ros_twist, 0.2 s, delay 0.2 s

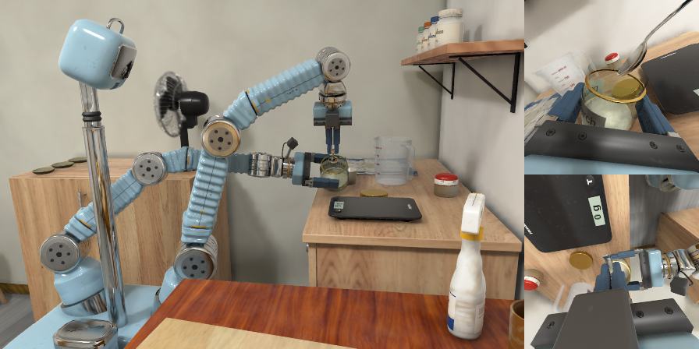R 176 -568 162, 28 1 -96, -2 100 0, 7. L 282 -567 74, 10 -99 -11, -82 -2 -57, 83. Camera -916 -621 341, 95 22 -22, 21 -98 -4

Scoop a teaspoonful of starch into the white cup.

right_twist: {linear: {x: 0.087, y: 0.003, z: -0.068}, angular: {x: -0.03, y: 0.35, z: 0.00}}
right_gripper: {position: 0.000}
left_twist: {linear: {x: 0.000, y: 0.000, z: 0.000}, angular: {x: 0.00, y: 0.00, z: 0.00}}
left_gripper: {position: 0.073}
